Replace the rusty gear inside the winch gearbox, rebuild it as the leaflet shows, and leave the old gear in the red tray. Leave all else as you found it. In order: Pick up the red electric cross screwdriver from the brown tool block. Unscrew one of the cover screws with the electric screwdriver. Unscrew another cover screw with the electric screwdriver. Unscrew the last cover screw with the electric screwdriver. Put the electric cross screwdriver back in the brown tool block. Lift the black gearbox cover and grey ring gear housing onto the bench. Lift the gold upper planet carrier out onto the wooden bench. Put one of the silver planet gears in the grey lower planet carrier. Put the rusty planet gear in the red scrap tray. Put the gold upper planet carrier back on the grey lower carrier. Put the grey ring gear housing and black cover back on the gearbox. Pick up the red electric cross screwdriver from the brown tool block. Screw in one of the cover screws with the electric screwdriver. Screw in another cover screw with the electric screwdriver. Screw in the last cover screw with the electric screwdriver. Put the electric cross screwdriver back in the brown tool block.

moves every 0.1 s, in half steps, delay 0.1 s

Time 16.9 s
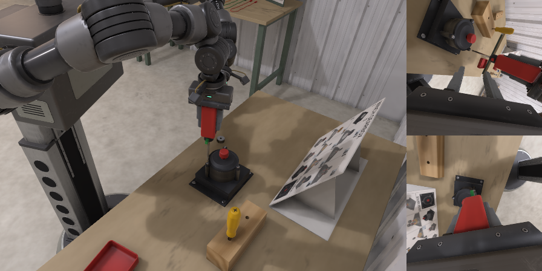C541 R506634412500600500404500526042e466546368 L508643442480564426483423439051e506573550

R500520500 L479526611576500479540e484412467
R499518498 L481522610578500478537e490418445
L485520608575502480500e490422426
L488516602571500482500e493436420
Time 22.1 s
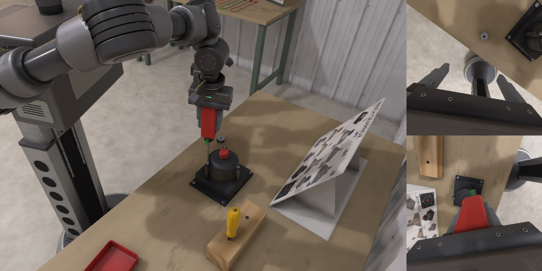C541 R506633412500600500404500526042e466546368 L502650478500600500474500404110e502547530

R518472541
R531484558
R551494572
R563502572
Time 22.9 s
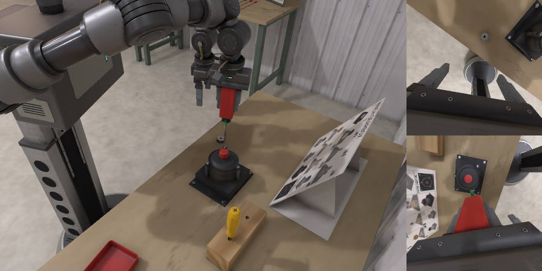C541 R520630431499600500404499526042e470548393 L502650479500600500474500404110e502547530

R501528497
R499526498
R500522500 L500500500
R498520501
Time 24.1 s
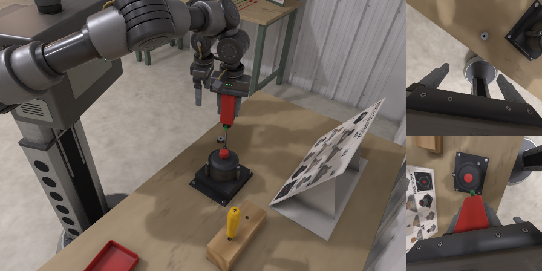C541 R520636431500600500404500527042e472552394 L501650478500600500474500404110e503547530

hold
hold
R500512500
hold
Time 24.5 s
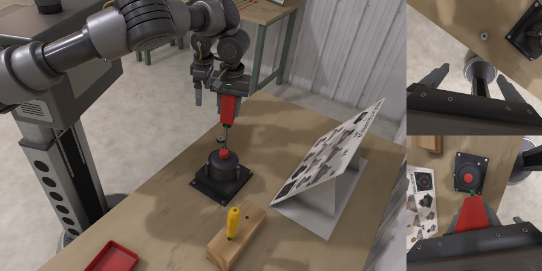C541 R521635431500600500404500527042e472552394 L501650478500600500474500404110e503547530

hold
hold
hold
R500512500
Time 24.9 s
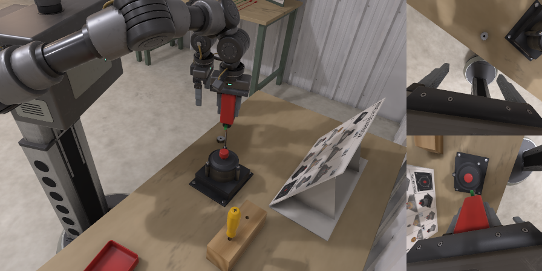C541 R520635431500600500404500527042e472552394 L501650478500600500474500404110e503547530

hold
hold
hold
R502512499
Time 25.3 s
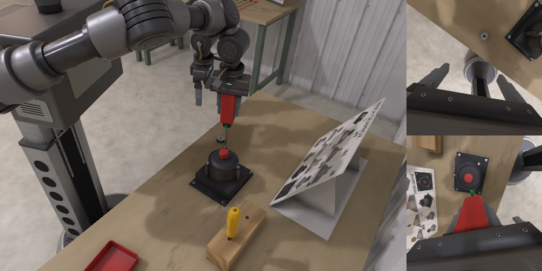C541 R520635431500600500404500527042e472552394 L501650478500600500474500404110e503547530

hold
hold
hold
hold
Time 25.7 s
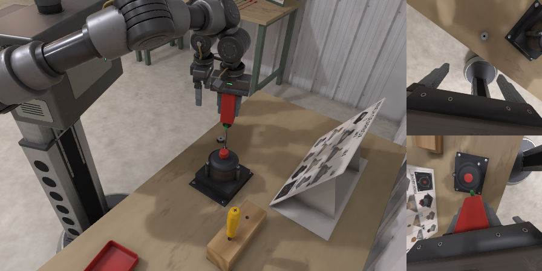C541 R521635431500600500404500527042e472552394 L501650478500600500474500404110e503547530

hold
R500514500
hold
hold
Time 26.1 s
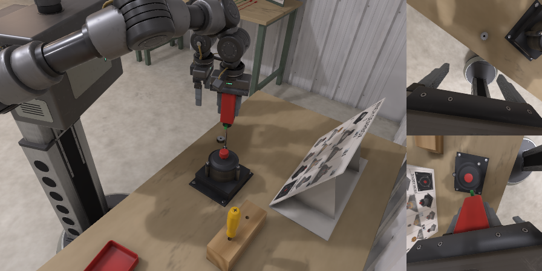C541 R521635431500600500404500527042e472551394 L501650478500600500474500404110e503547530

hold
hold
hold
hold
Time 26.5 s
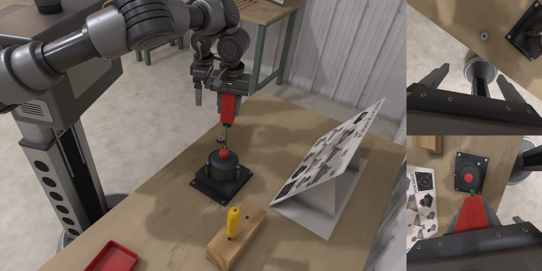C541 R521635431500600500404500527042e472551394 L501650478500600500474500404110e503547530

hold
hold
hold
hold
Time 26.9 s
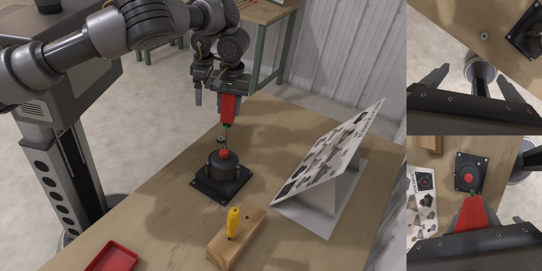C541 R521635431500600500404500527042e472551394 L501650478500600500474500404110e503547530

hold
hold
hold
hold
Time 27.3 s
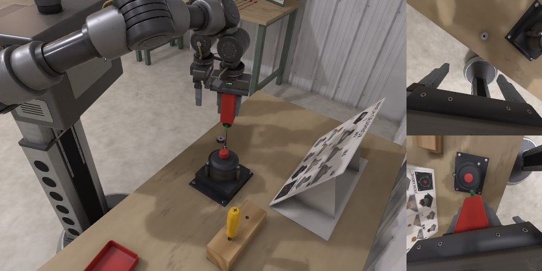C541 R521635431500600500404500527042e472551394 L501650478500600500474500404110e503547530

hold
hold
hold
hold
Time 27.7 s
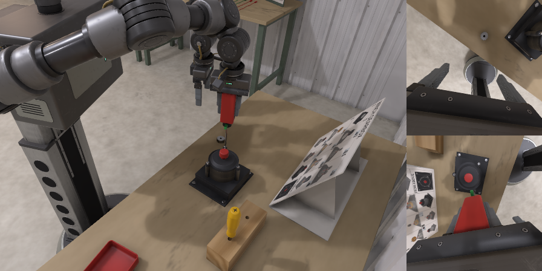C541 R521635431500600500404500527042e472551394 L501650478500600500474500404110e503547530

hold
hold
hold
hold
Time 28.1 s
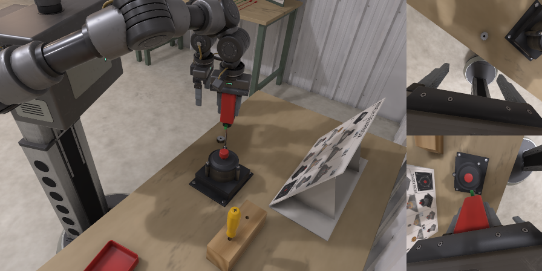C541 R521635431500600500404500527042e472551394 L501650478500600500474500404110e503547530

hold
hold
R499494498
R501476497
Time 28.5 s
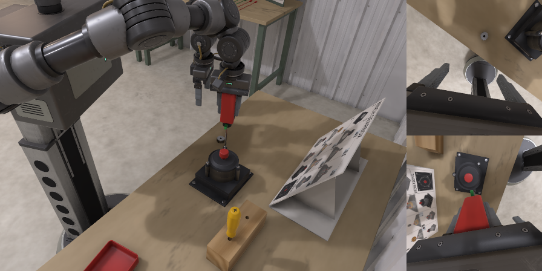C541 R521635431500600500404500527042e472551394 L501650478500600500474500404110e503547530

R506464491
R512462481
R520474460
R532484438
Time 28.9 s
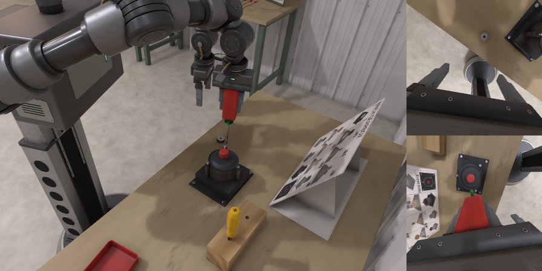C541 R522629429500600500404500526042e470549394 L502650478500600500474500404110e503547530

R537496419
R532502412
R521506424
R512510443
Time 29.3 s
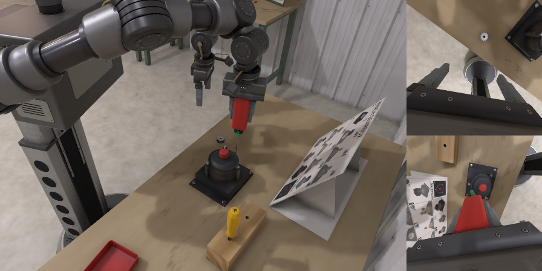C541 R529629414499600500404499526042e471549390 L502650478500600500474500404110e503547530

R504518472
R501524490
R498526501
R498524501
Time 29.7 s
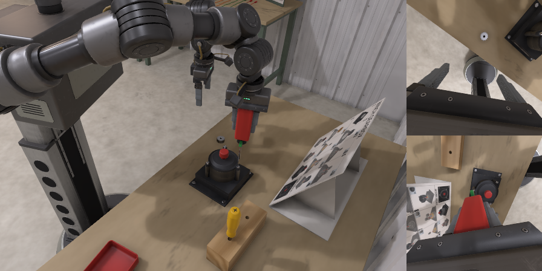C541 R530633409500600500404500526042e471552385 L502650478500600500474500404110e503547530

R499522498
R499522498
hold
hold
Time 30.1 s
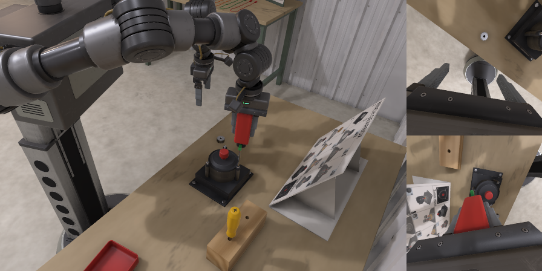C541 R530636409500600500404500527042e472554384 L501650478500600500474500404110e503547530

hold
hold
hold
hold
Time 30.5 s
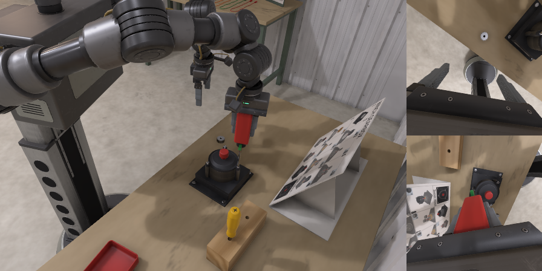C541 R530635409500600500404500527042e472554384 L502650478500600500474500404110e503547530

R500514500
hold
hold
hold
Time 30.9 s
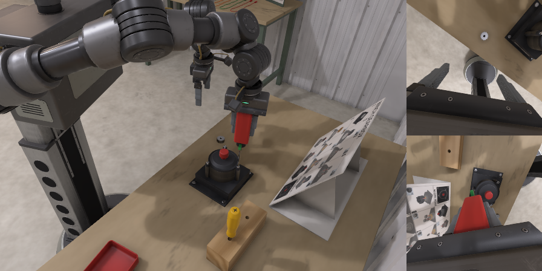C541 R529635409501600500404501527042e472554384 L501650478500600500474500404110e503547530

hold
hold
R502514499
hold
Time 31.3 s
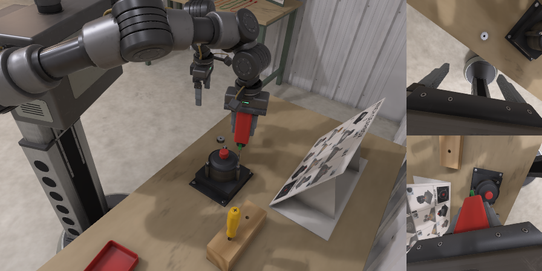C541 R529635409501600500404501527042e472553384 L501650478500600500474500404110e503547530

hold
hold
R500514500
hold
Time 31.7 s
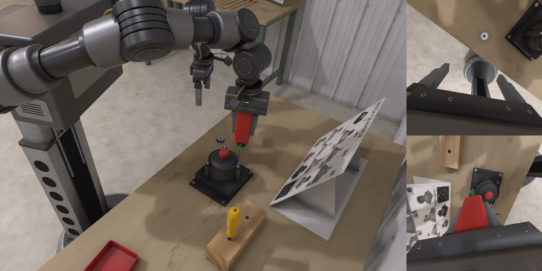C541 R530635409500600500404500527042e472553384 L501650478500600500474500404110e503547530

hold
R502514499
hold
hold
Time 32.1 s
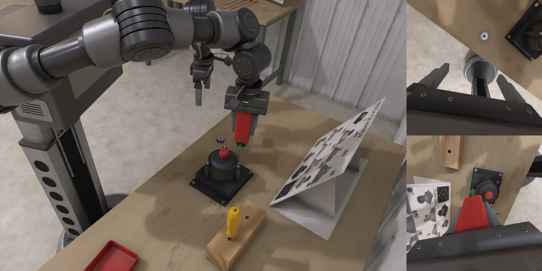C541 R530635409500600500404500527042e472553384 L501650478500600500474500404110e503547530

hold
hold
hold
hold
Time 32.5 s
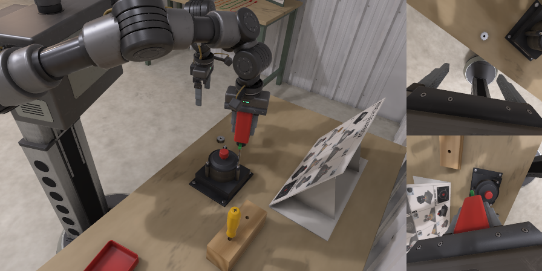C541 R529635409500600500404500527042e472553385 L501650478500600500474500404110e503547530

hold
hold
hold
hold
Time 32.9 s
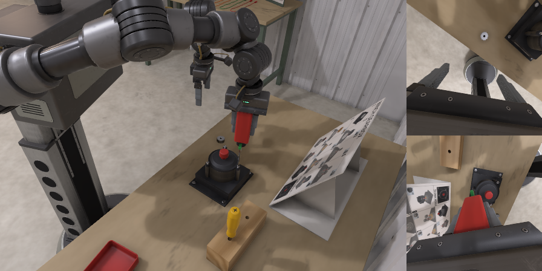C541 R530635409500600500404500527042e472553384 L501650478500600500474500404110e503547530

hold
hold
hold
hold
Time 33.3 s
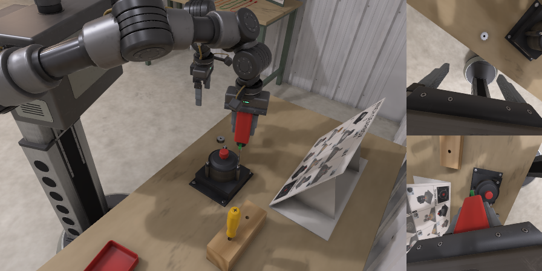C541 R530635409500600500404500527042e472553384 L501650478500600500474500404110e503547530

hold
hold
hold
hold
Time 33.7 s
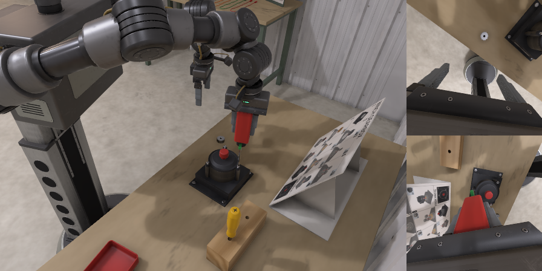C541 R530635409500600500404500527042e472553384 L501650478500600500474500404110e503547530

hold
hold
hold
hold
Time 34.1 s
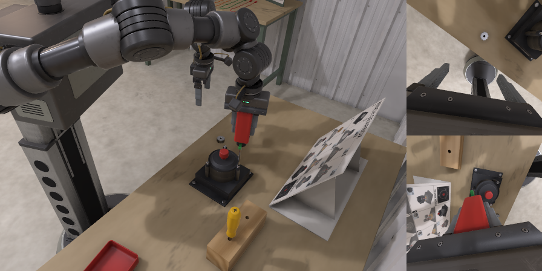C541 R530635409500600500404500527042e472553384 L501650478500600500474500404110e503547530

hold
R500494500e495490503 L508504479500504500500
R499472498e491478508 L514506454500508500500
R501454494500496500500e486470508 L521510424500514500500
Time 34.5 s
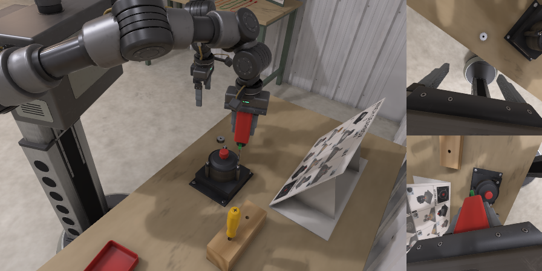C541 R530634409500600500404500526042e472553385 L502650476500600500472500404110e503547529

R500450486500490500500e486470504 L525510407500518500500
R498468473500478500500e489478493 L525512395500520500500
R500488458500466500500e489484479 L529512391500520500500
R501506436500450500500 L529514388500520500500
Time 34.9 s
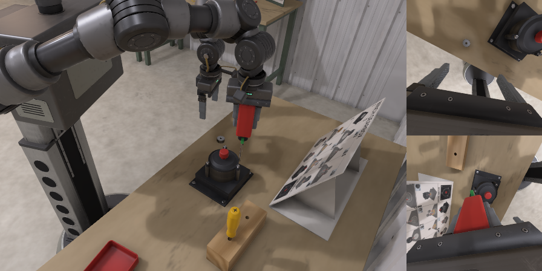C541 R530627406500600500401500517042e470548385 L507652459500600500461500408110e505549514

R504512420500436500500e493498450 L529514388500520500500
R502514407500426500500e496510441 L529514388499522498500
R502514405500422500500e496518441 L530514389499522498500
R501514403500420500500e496518444 L528512393499520498500
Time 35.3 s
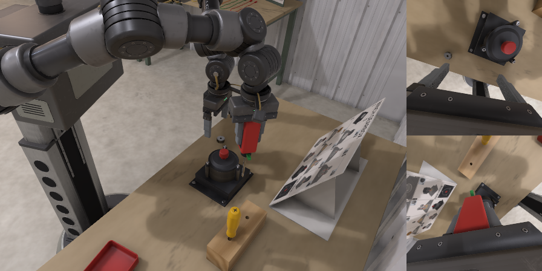C541 R530630390500600500403500475042e469547377 L513655437499600501449500414110e504554493

R502514407500422500500e496518451 L526512402499518498500
R502512419499432498500e498516459 L522510421499514498500
R501510436499444498500e499518468 L516508443499510498500
R500516458500460500500e501520476 L507502470499506498500
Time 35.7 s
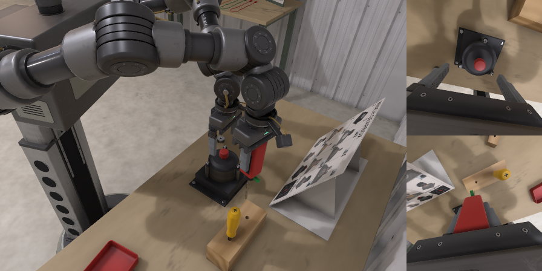C541 R531633373500600500426500432042e468551367 L518657419499600501439500420110e498559474

R499522475500476500500
R499516491
R499506498 L499500503
hold
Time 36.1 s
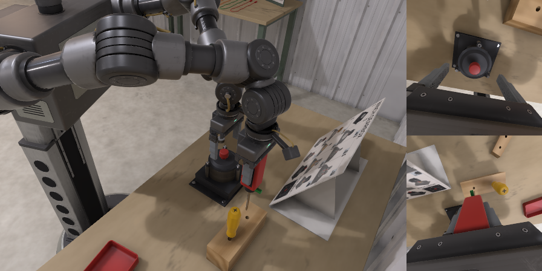C541 R531636368500600500437500422042e468555363 L519658417500600501438500422110e497561470

hold
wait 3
R500498500500498500500
hold
L498498504
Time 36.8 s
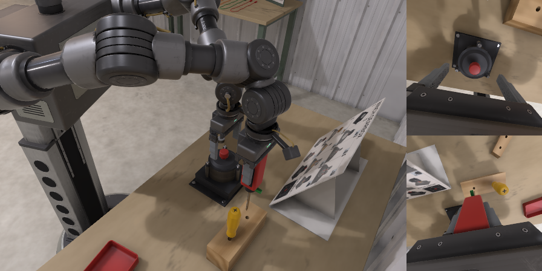C541 R531636368500600500438500422042e468555363 L519658417500600500438500422110e497561470

hold
hold
hold
R503508498 L497522499
R507520493 L496546498498500501500e512542497
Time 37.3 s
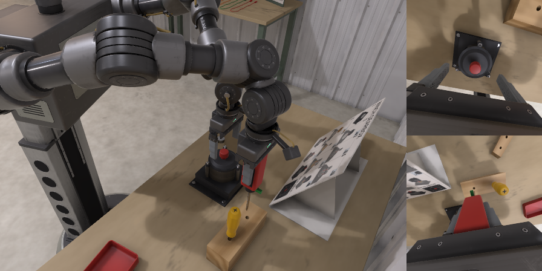C541 R531636368500600500438500422042e468555363 L519657417500600500438500422110e497560471

R507528493 L497570499e520568497
R505528497 L500578500e518570498
R501528502e507526493 L501576502e512566493
R498528501 L498564501e507560493
